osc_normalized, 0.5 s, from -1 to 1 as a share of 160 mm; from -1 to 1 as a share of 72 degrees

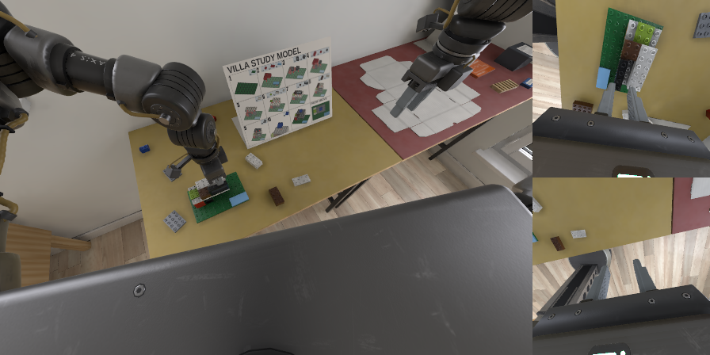R 382 -406 315, 0 1 -100, 24 -97 -1, 42. L 395 78 129, 0 0 -100, 96 27 0, 23. Camera 112 -13 624, 45 -10 -89, -21 -98 0

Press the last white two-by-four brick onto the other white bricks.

[0.000, 0.000, 0.000, 0.000, 0.000, 0.000, 0.24, 0.442, -0.497, -0.151, -0.003, -0.004, 0.155, -0.14]
